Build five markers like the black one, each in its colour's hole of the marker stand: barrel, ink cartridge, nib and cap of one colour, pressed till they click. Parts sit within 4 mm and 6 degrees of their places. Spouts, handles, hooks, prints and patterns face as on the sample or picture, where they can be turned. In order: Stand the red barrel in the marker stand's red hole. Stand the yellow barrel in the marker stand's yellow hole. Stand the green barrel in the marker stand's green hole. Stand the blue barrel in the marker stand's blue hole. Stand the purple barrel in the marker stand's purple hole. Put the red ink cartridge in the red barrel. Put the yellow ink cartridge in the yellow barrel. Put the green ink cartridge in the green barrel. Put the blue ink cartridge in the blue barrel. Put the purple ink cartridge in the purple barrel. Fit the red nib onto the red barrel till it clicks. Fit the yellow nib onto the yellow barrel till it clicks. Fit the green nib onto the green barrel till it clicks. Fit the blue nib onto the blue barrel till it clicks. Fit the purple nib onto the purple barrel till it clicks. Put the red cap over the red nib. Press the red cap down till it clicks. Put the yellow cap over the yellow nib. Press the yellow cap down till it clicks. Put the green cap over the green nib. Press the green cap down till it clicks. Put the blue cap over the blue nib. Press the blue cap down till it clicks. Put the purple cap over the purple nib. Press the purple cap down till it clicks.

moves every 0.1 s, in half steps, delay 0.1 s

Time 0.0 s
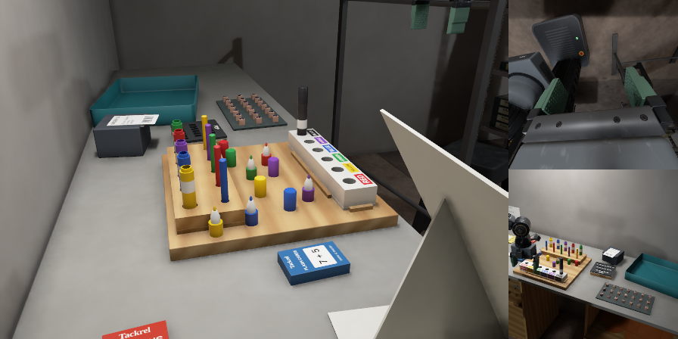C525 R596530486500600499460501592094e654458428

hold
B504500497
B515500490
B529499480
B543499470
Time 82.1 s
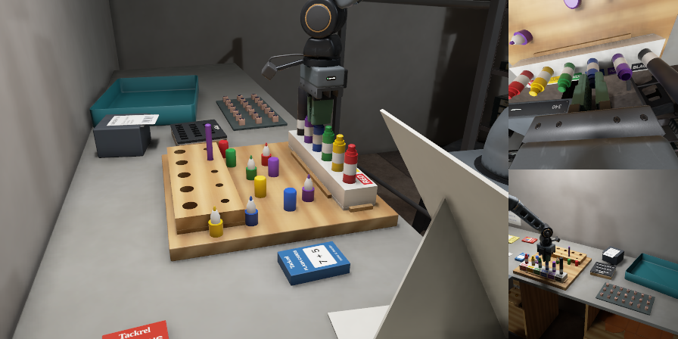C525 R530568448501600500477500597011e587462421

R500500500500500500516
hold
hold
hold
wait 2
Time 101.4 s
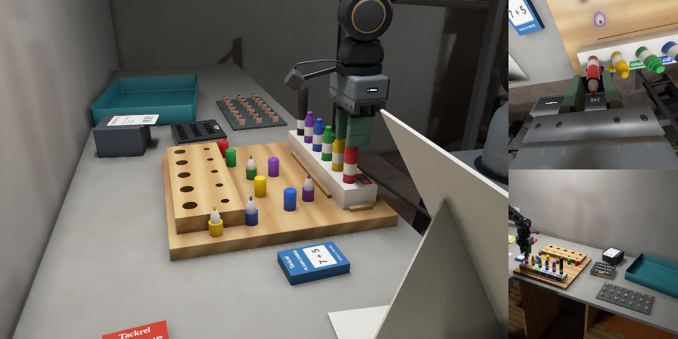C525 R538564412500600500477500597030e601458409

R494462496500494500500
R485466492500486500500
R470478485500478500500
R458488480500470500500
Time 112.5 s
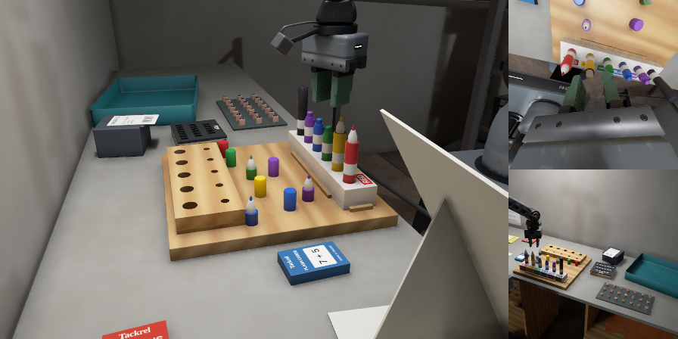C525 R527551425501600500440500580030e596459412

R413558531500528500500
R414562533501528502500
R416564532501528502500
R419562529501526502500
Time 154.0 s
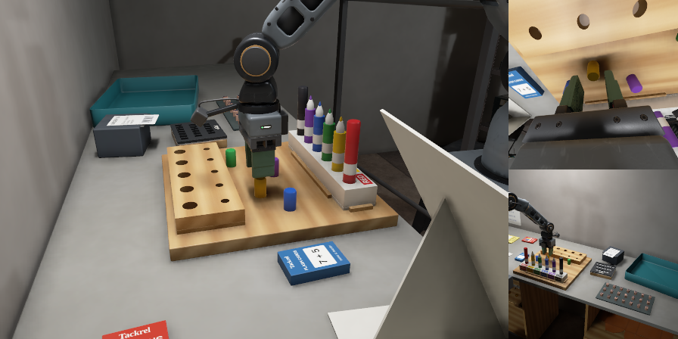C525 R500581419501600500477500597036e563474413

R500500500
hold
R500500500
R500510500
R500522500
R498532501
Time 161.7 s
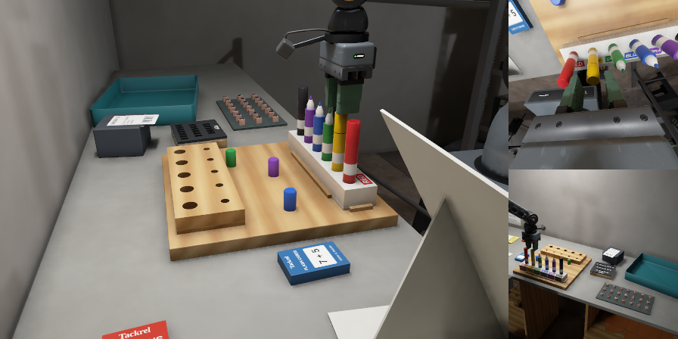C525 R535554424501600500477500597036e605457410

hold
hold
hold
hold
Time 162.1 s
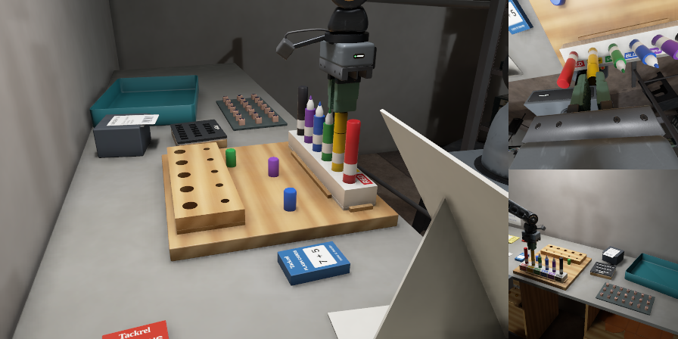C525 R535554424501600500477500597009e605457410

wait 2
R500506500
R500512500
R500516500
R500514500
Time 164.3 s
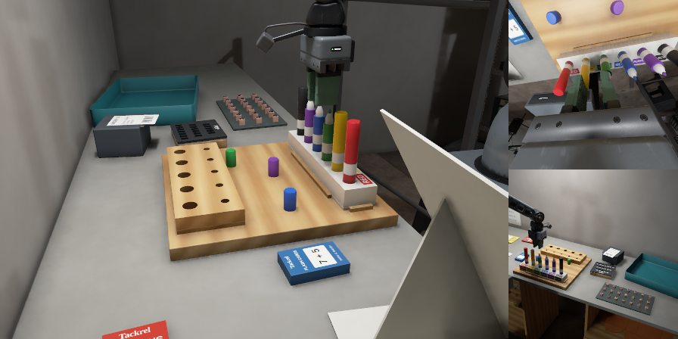C525 R525553430501600500477501597030e598458412

R413544548
R411546549501500502500
R411546551
R411546551
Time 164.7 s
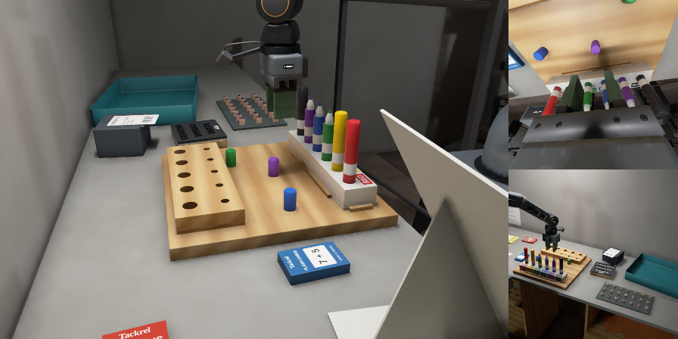C525 R505563441501600499477501597036e573468420

R413548550
R416552547
R432556537
R450556527
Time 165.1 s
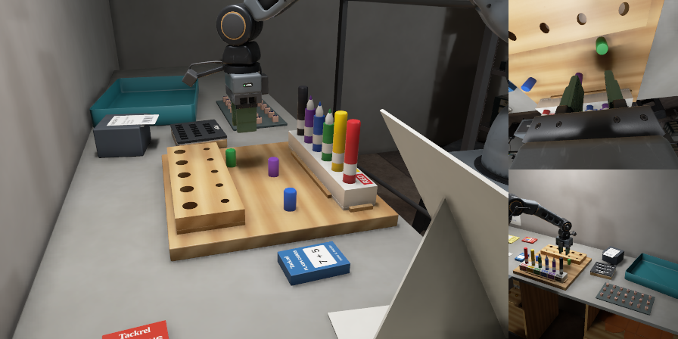C525 R490572450501600499477501597036e561478426

R473548515
R489534506
R498516501
hold
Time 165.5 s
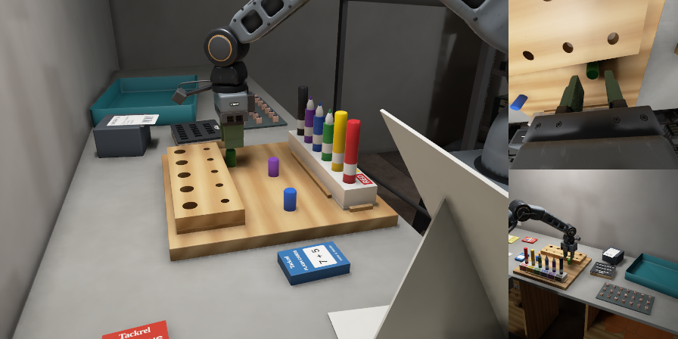C525 R485581453501600500477501597036e554486429

hold
hold
R500512500
R498524501
R498532501
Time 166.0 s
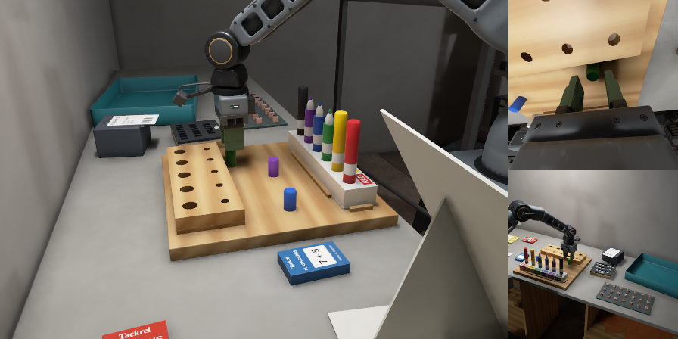C525 R485583453501600500477500597036e553488429

R500534500
R502530499
R500522500
hold
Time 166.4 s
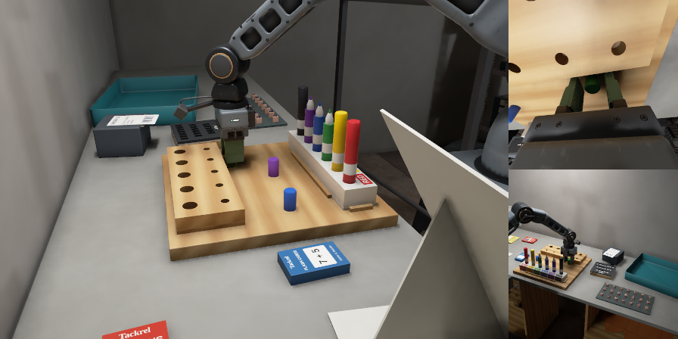C525 R485589453501600500477500597036e551490430

hold
hold
hold
R500500500500500500464
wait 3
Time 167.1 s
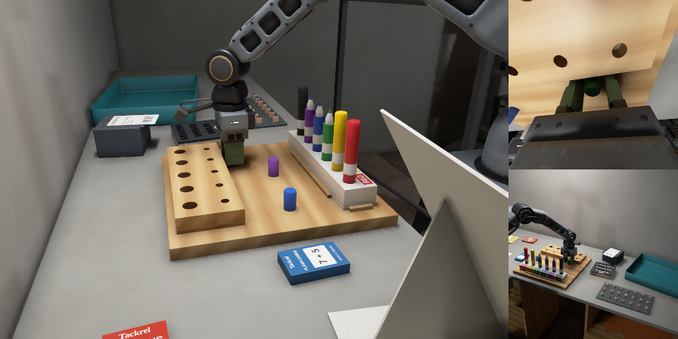C525 R485590453501600500477500597036e551491430

hold
hold
hold
hold
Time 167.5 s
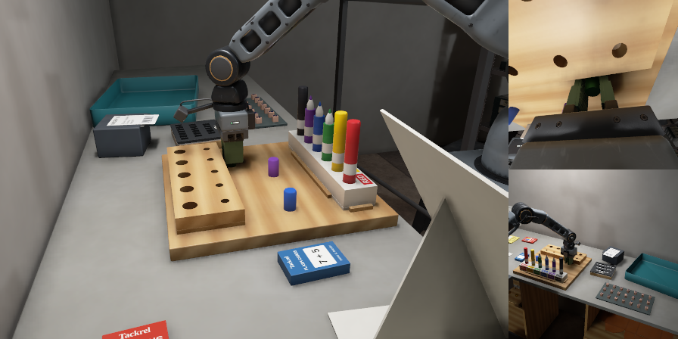C525 R485590453501600500477500597021e551491430

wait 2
R506484498
R513466496
R534448489
R557440481
R574434475
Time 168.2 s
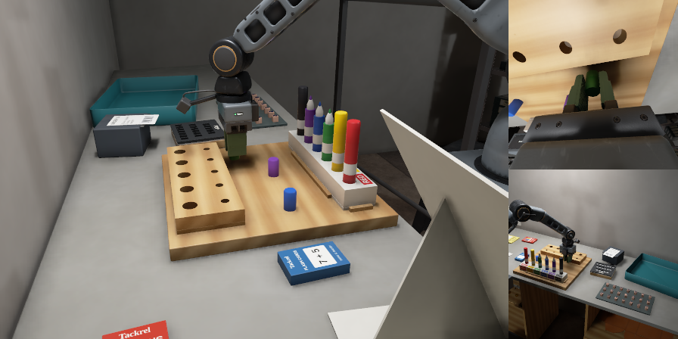C525 R488584452500600500477500597021e554485429

R580432473
R582434473
R582434473
R582434473
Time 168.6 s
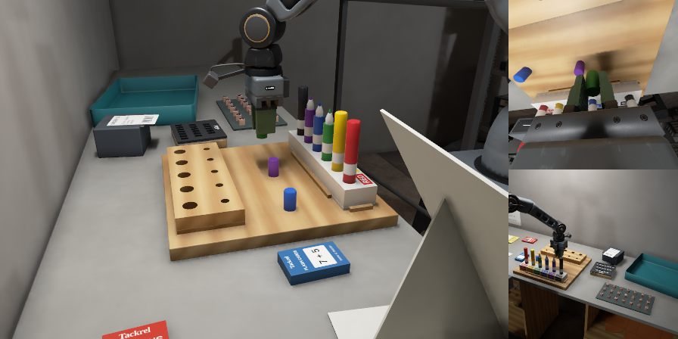C525 R504570447500600500477500597021e570471423

R582434473
R582434473
R580438473
R570448477
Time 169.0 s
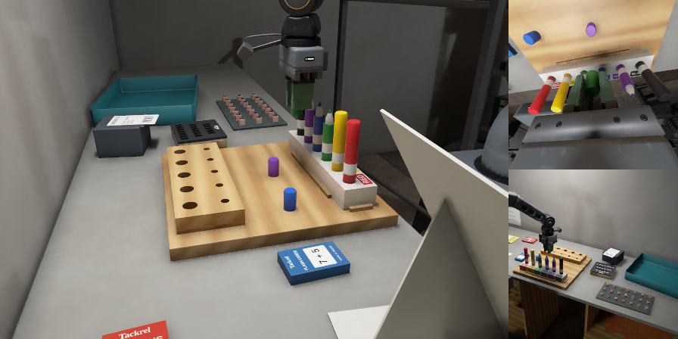C525 R520556441500600500477500597021e589461417

R559462480
R538486487
R519506494
R506512498
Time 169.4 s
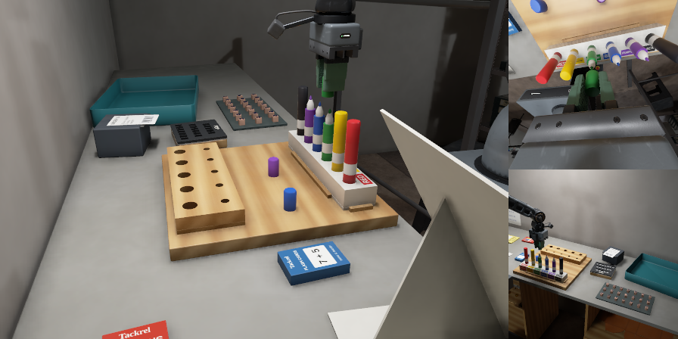C525 R533548436500600500477500597021e603457412

hold
hold
hold
R498508501
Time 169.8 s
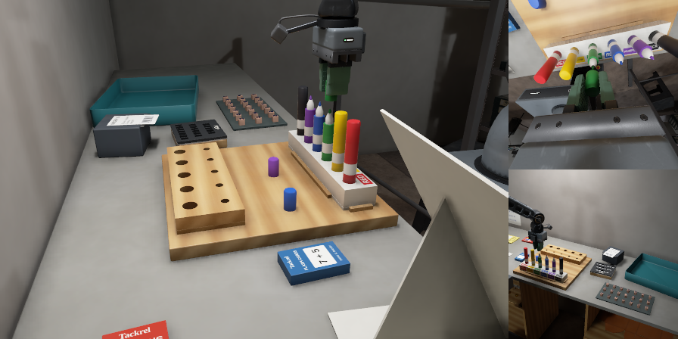C525 R533550436501600500477500597021e603457412

R500518500
R500528500
R500532500
R500536500
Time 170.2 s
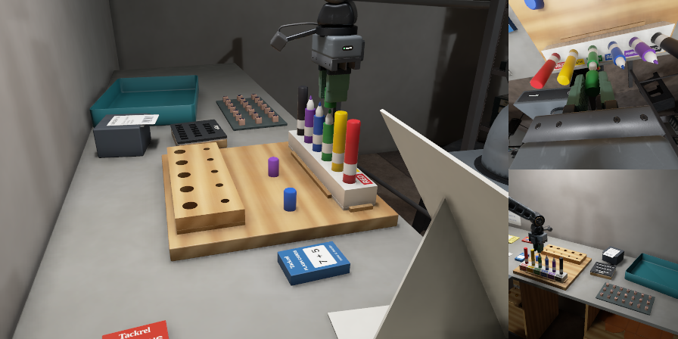C525 R533554436501600500477500597021e601458412

R500534500
R500530500
R500524500
hold
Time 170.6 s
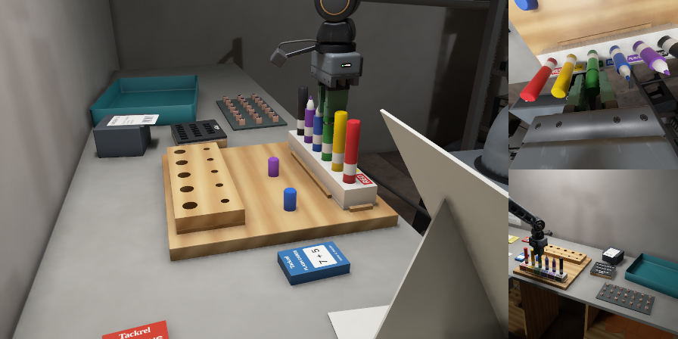C525 R533560436501600500477500597021e597458414

hold
R500506500
hold
hold
R500500500
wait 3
R500500500500500500515
hold
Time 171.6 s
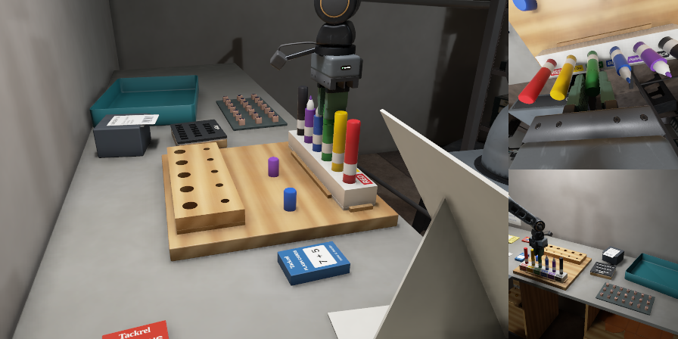C525 R533561436501600500477500597021e596459414

hold
hold
hold
hold
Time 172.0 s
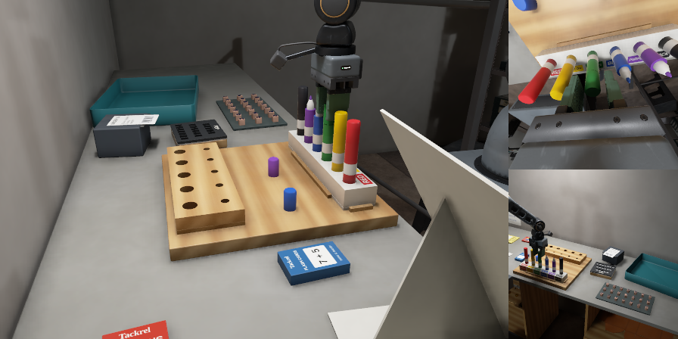C525 R533561436501600500477500597036e596459414

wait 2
R498486501
R497472499
R497466499
R497470499
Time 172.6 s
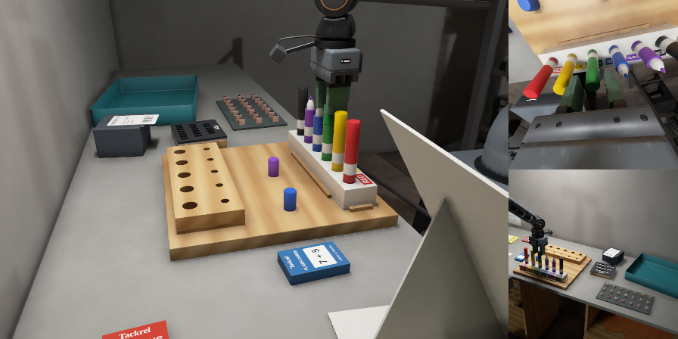C525 R533557436501600500477500597036e598458414

R496482499
hold
hold
hold
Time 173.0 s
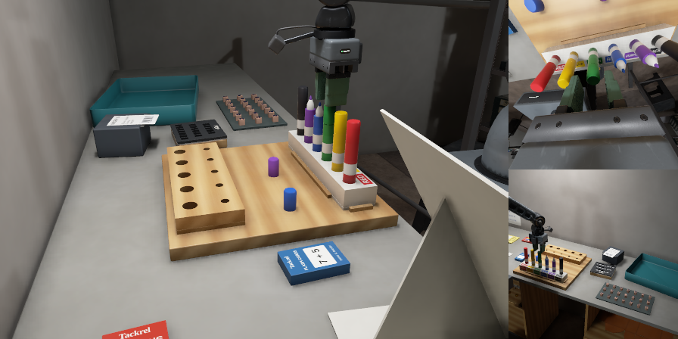C525 R532554436501600500477500597036e600458413

R502500499500500500473
hold
R500500500
hold
hold
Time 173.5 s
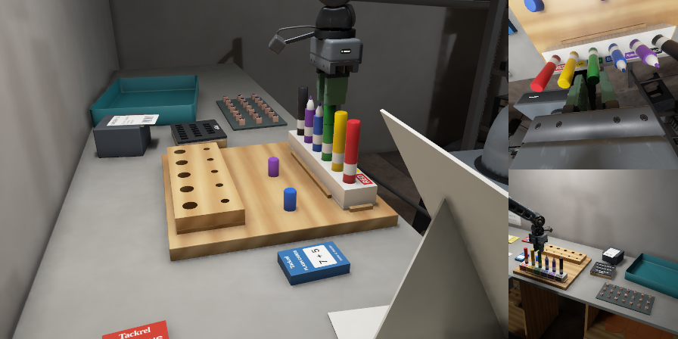C525 R532554436501600500477500597014e600458413

hold
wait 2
R500506500
R500512500
R500516500
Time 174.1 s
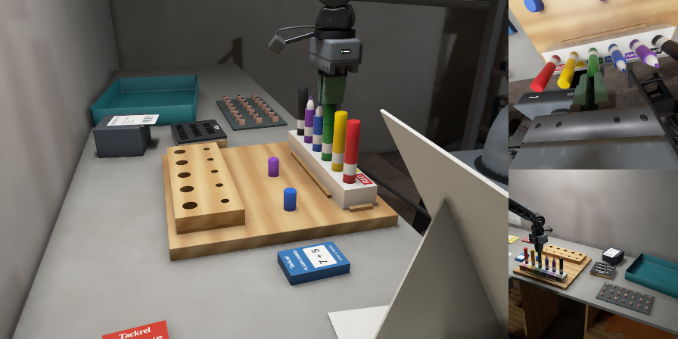C525 R532554436501600500477500597008e600458413

R500514500
R500518500
R500522500
hold
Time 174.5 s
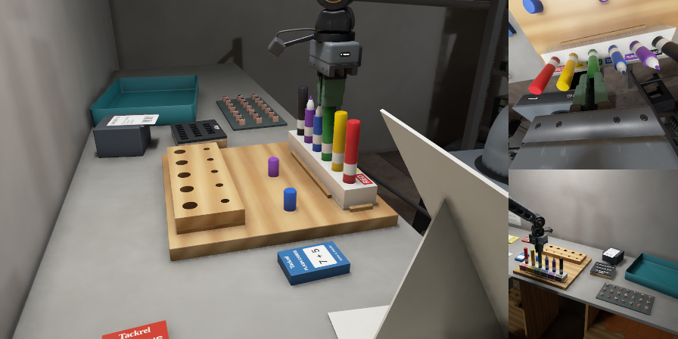C525 R532555436500600500477500597008e599458413

R502518499
R502506499
R502496499
R502494499
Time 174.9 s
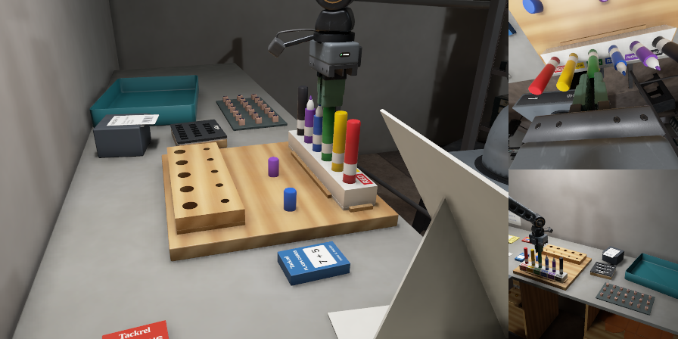C525 R532555436500600500477500597008e599458413

hold
R500498500
hold
R500496500500500500528
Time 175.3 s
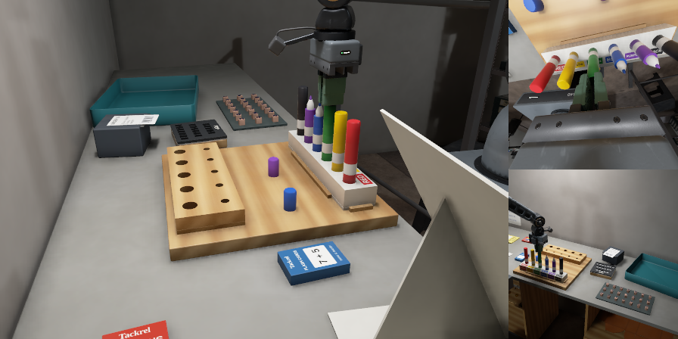C525 R532555436501600500477500597008e599458413

R496486495500502500500
R491476486500506500500
R478484465500510500500
R463502447500514500500
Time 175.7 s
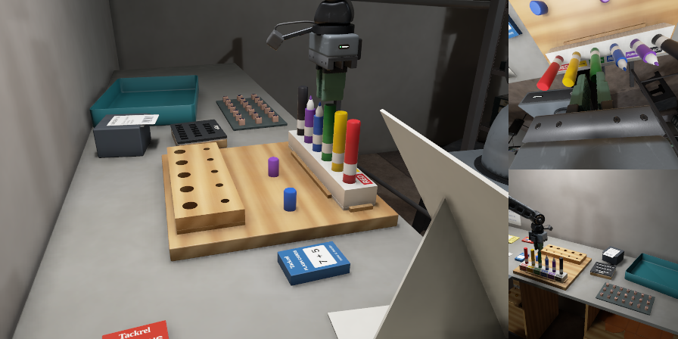C525 R531551434501600500479500598019e600458412

R454524431500516500500
R450538426500518500500
R452550425498518501500
R453560429498518501500
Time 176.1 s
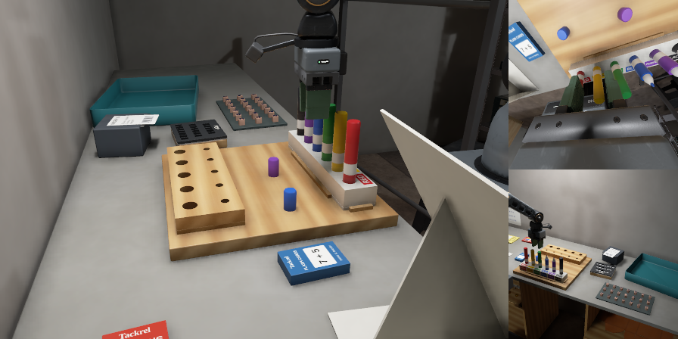C525 R522557420501600500491500600036e593459411

R458570438498518501500
R463576447500518500500
R475574462500518500500
R486566477501516502500
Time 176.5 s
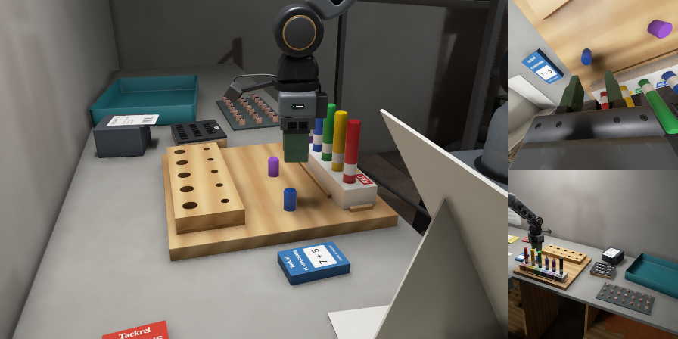C525 R513571408502600500504500600036e579464409

R495550491499512503500
R499534496
R500516500
R500506500500502500500
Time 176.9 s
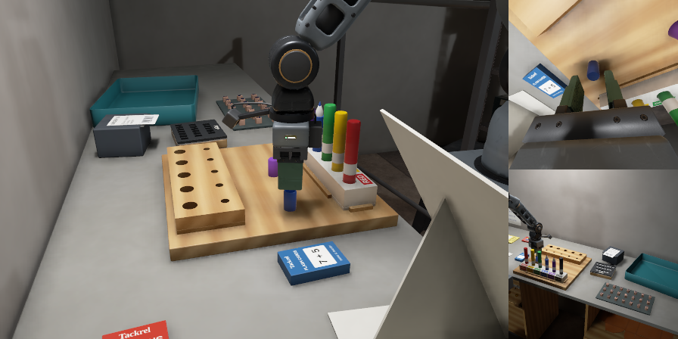C525 R512581406501600500511500599036e570469408

hold
R500500500500500500500
R500502500
R500510500
R500522500
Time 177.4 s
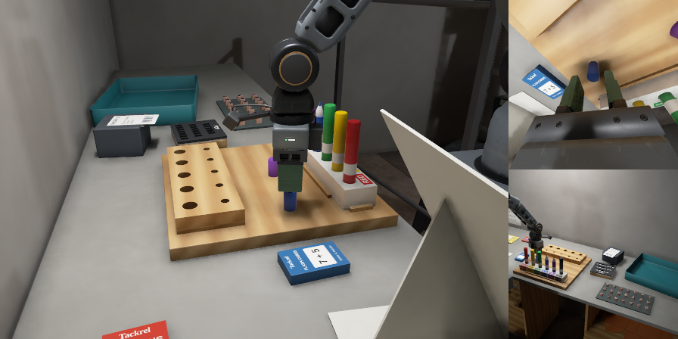C525 R512581406501600500511500599036e570469408

R500530500
R500534500
R498530501
R500522500
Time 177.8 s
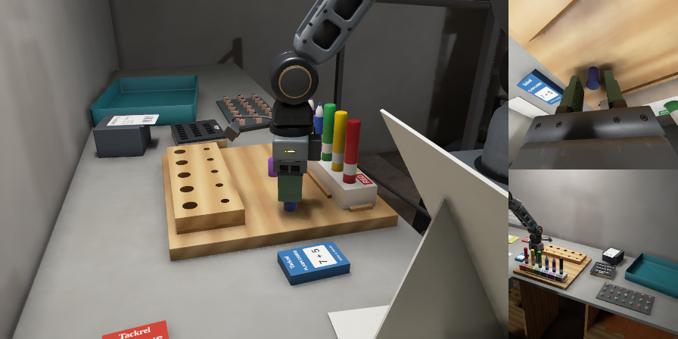C525 R512587406501600500511500599036e565472407

R500510500
hold
hold
R500500500500500500464
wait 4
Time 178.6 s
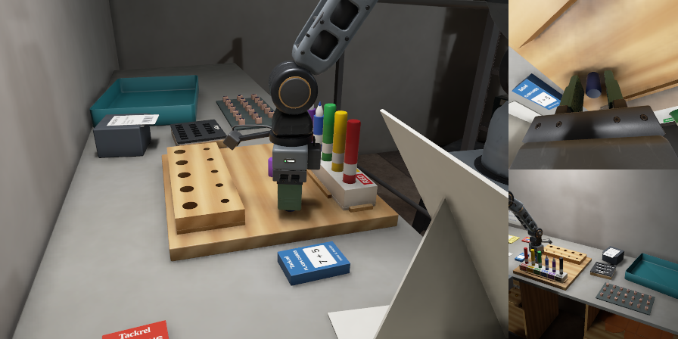C525 R512589406501600500511500599036e565472407

hold
hold
hold
hold
